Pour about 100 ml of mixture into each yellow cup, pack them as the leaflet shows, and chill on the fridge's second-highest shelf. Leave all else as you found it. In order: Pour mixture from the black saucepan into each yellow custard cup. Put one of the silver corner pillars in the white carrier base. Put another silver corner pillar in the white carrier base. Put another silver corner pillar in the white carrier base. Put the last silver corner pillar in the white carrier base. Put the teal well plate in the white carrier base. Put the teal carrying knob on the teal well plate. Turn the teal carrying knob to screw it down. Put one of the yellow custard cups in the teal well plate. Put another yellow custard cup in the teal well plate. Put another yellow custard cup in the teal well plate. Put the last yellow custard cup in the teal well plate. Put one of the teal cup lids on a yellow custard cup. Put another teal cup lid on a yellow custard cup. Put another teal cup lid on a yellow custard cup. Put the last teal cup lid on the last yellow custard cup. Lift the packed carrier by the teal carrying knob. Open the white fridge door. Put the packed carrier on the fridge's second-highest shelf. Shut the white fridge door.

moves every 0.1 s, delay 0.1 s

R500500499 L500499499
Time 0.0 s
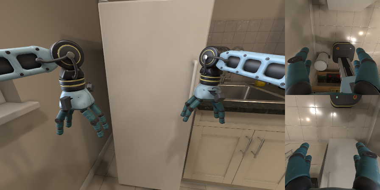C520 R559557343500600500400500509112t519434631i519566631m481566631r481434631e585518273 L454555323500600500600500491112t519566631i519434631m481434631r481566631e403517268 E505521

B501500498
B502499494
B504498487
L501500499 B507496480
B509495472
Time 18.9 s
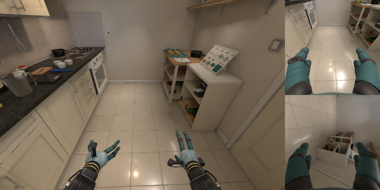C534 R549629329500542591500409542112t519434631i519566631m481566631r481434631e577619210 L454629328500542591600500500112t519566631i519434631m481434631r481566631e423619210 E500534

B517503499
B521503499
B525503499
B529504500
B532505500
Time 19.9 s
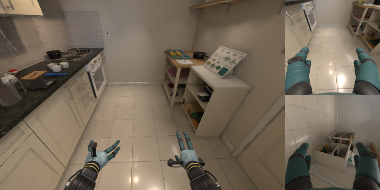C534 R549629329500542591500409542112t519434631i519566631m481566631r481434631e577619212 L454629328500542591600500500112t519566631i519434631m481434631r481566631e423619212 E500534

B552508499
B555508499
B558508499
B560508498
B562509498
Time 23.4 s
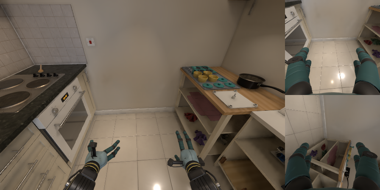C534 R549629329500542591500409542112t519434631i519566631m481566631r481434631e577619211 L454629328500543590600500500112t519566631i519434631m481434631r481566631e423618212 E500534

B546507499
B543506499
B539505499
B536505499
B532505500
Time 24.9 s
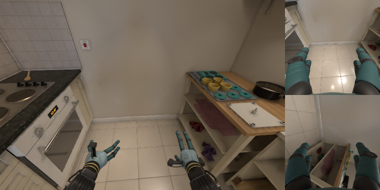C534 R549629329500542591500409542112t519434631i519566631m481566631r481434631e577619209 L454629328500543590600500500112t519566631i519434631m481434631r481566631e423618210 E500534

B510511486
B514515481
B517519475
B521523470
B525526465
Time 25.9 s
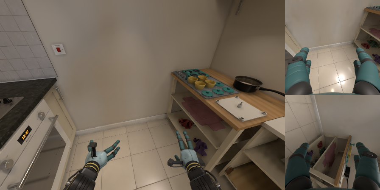C534 R549629329500542591500409542112t519434631i519566631m481566631r481434631e575619210 L454629328500543591600500500112t519566631i519434631m481434631r481566631e421619213 E500534

B544544440
B546546437
B548548434
B551550432
B553552430
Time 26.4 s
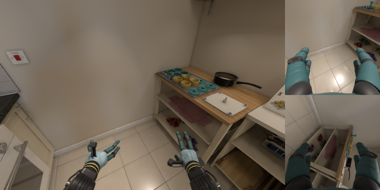C534 R549629329500542591500409542112t519434631i519566631m481566631r481434631e578619209 L454629328500543590600500500112t519566631i519434631m481434631r481566631e423619210 E500534

B554553428
B554553426
B555554425
B556555425
B557555424
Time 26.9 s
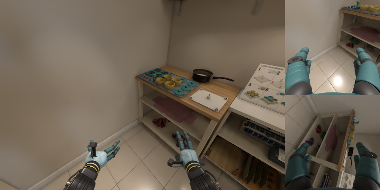C534 R549629329500542591500409542112t519434631i519566631m481566631r481434631e578619209 L454629328500543590600500500112t519566631i519434631m481434631r481566631e423619210 E500534

B557555424
B556554425
B555554426
B554553427
B553552428
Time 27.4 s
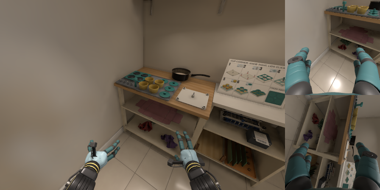C534 R549629329500542591500409542112t519434631i519566631m481566631r481434631e578619209 L454629328500543590600500500112t519566631i519434631m481434631r481566631e424619210 E500534

B552551431
B550549433
B548547436
B545545439
B542543442
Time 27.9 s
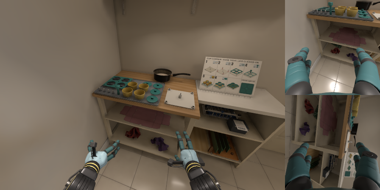C534 R549629329500542591500409542112t519434631i519566631m481566631r481434631e575619210 L454629328500543590600500500112t519566631i519434631m481434631r481566631e421619213 E500534

B540540445
B537538449
B534535454
B530531458
B527528463
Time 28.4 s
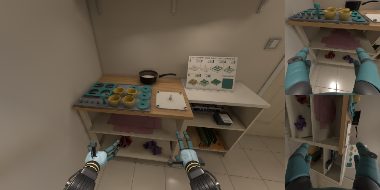C534 R549629329500542591500409542112t519434631i519566631m481566631r481434631e576619209 L454629328500543590600500500112t519566631i519434631m481434631r481566631e422618212 E500534

B523524468
B519521473
B516517477
B512513482
B508509488
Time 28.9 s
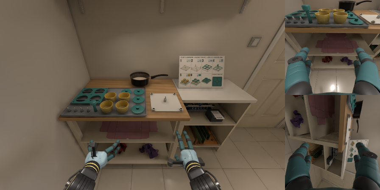C534 R549629328500542591500409542112t519434631i519566631m481566631r481434631e578619209 L454629328500543590600500500112t519566631i519434631m481434631r481566631e424618209 E500534

B504505494
hold
hold
hold
hold
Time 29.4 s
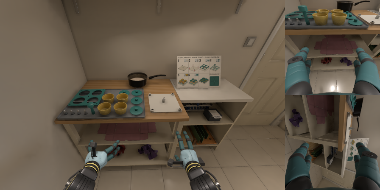C534 R549629329500542591500409542112t519434631i519566631m481566631r481434631e577619209 L454629328500543590600500500112t519566631i519434631m481434631r481566631e423618210 E500534

hold
R499496502t500512500i500488500m500488500r500512500 L501496501t500488500i500512500m500512500r500488500
R498492504 L502491504
R497483510t500511500i500489500m500489500r500511500 L504483509t500489500i500511500m500511500r500489500
R495475516t500510499i500490499m500490499r500510499 L505474514t500489499i500510499m500510499r500490499
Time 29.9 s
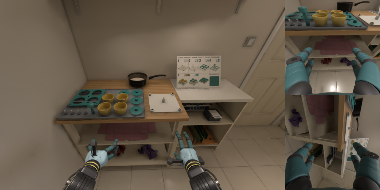C534 R549628330500542591500409542096t519445631i519556632m481556632r481444632e577619210 L454628329500543590600500500096t519555631i519444632m481444632r481556632e423619210 E500534

R493465523t500511500i500489500m500489500r500511500 L507464519t500489500i500511500m500511500r500489500
R491458528t500511500i500489500m500489500r500511500 L509456524t500489500i500511500m500511500r500489500e508512548
R490456532499500499500t500512500i500488500m500488500r500512500 L511453528499500500500t500488500i500512500m500512500r500488500e511511558
R488459537498500498500t500511500i500489500m500489500r500511500 L512454530498500500500t500488500i500511500m500511500r500489500
R486466542496500496500t500505500i500491500m500491500r500510500 L513459534495500500500t500489500i500511500m500511500r500489500
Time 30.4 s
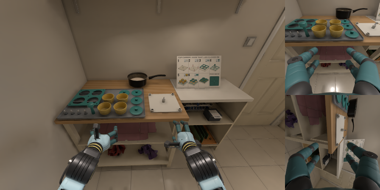C534 R545611342501543590499410543062t519462631i519540631m481540631r481460631e573625232 L458610340499544590600500501062t519538631i519460631m481460631r481540631e428624232 E500534

R484472547494500494500t500504500i500495500m500495500r500505500 L515465537492500500500t500495500i500510500m500510500r500490500
R482479553492500492500t500503500i500497500m500497500r500503500 L517472542489500500500t500496500i500505500m500505500r500495500
R481486557491500490500t500510499i500487498m500487498r500513498 L519477545486500500500i500502500m500502500r500498500e530478576
R480492558490499489500t500504499i500494499m500494499r500506499 L521484550483500499500t500493499i500507499m500507499r500493499e530469574
R480495556490499489500t500498500i500501500m500501500r500499500 L522489552481499499500t500499500i500502500m500502500r500498500e530461571
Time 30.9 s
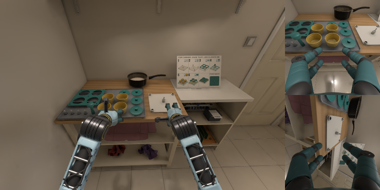C534 R538603362506552585490415552045t519470631i519531631m481531631r481469631e564621257 L464599356499556583600500501047t519531631i519468631m481468631r481532631e438621256 E500534

R482497549491499490500 L522493552480499499500t500501500
R486498540493500491500 L521495549480499500500
R490499528495500494500t500499500i500502500m500502500r500498500 L518497543483499500500i500499500m500499500r500501500
R494499518497500496500 L515498535486500500500
R497500509 L511499524491500499500
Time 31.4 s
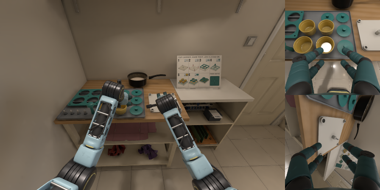C534 R531602381514561578479425562052t519466631i519534631m481534631r481466631e555607279 L474597378498579562600501503044t519530631i519470631m481470631r481530631e452598286 E500534

L507499515494500499500
hold
L501500502
hold
hold
R500499499
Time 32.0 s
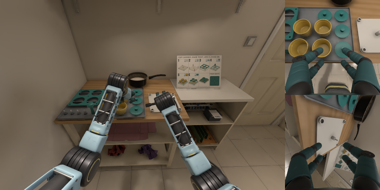C534 R531602382514561578478425562052t519466631i519534631m481534631r481466631e555606280 L475597382498582557600500503045t519530631i519470631m481470631r481530631e454593289 E500534

B504500500
B510500500
B517500501
B524500501
B530500501
B537500501
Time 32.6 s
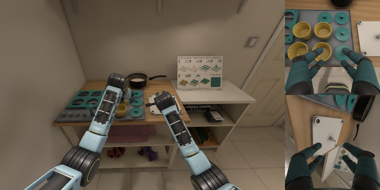C534 R531602383514561578478425562052t519466631i519534631m481534631r481466631e555606282 L475597383498582557600500503045t519530631i519470631m481470631r481530631e454593292 E500534

B542500502
B547500502
B551501503
B555501503
B557500503
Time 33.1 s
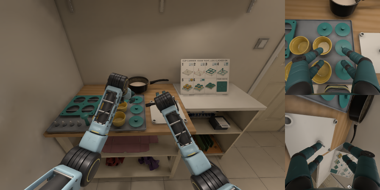C534 R531602383514561578478425562052t519466631i519534631m481534631r481466631e555606280 L475597382498582557600500503045t519530631i519470631m481470631r481530631e454593290 E500534

B559500502
B560500502
B560500502
B558500503
B556500503
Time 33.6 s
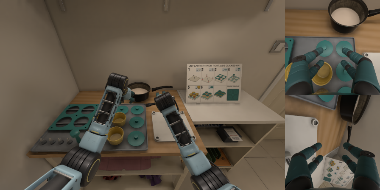C534 R531602382514561578478425562052t519466631i519534631m481534631r481466631e555606283 L475597382498582557600500503045t519530631i519470631m481470631r481530631e454593292 E500534

B553500502
B550500502
B546501502
B541501502
B534500501
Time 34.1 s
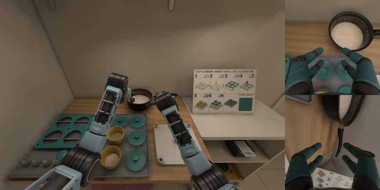C534 R531602382514561578478425562052t519466631i519534631m481534631r481466631e554606281 L475597382498582557600500503045t519530631i519470631m481470631r481530631e453593291 E500534

B528500501
B521500501
B515500501
hold
hold
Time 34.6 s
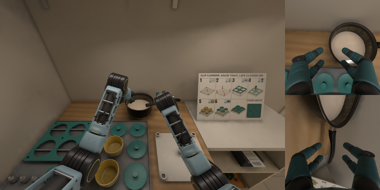C534 R531602382514561578478425562052t519466631i519534631m481534631r481466631e555606279 L475597382498582557600500503045t519530631i519470631m481470631r481530631e454593289 E500534

hold
hold
hold
hold
hold
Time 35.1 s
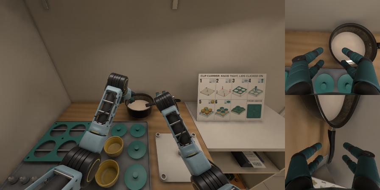C534 R531602382514561578478425562052t519466631i519534631m481534631r481466631e555606280 L475597382498582557600500503045t519530631i519470631m481470631r481530631e454593289 E500534

hold
R500499498
hold
hold
R500502502 L499502501
R500505505 L498506504
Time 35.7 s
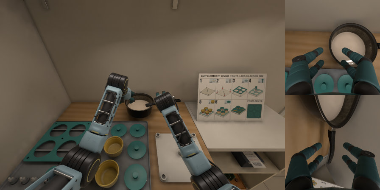C534 R531602382514561578478425562052t519466631i519534631m481534631r481466631e555606280 L475597382498582557600500503045t519530631i519470631m481470631r481530631e454593289 E500534

R500510511500501500500 L497513508500501500500
R500514516500502500500 L496519513500502500500
R501517520 L496523516
R502519522 L497525517
R504519522 L498525517
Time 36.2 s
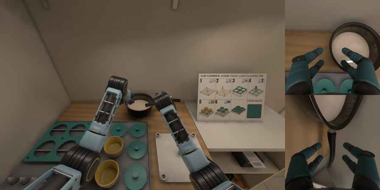C534 R531608389516561578479425563052t519466631i519534631m481534631r481466631e554603282 L474604387499582557600500501045t519530631i519470631m481470631r481530631e453592290 E500534

R505518522 L499525516
R505517522 L500523515
R504516521 L500520513
R504513521 L500516510
R503511520 L500512507
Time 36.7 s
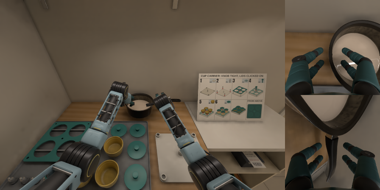C534 R533616399516561578479425563052t519466631i519534631m481534631r481466631e552598287 L474615394499582557600500501045t519530631i519470631m481470631r481530631e454589291 E500534

R502507517 L500506504
R501504512
R501501506
hold
hold
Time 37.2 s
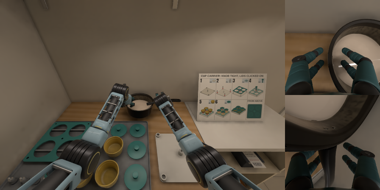C534 R534619405516561578479425563052t519466631i519534631m481534631r481466631e551593290 L474617396499582557600500501045t519530631i519470631m481470631r481530631e454588292 E500534

hold
hold
hold
L500499498
L500499497
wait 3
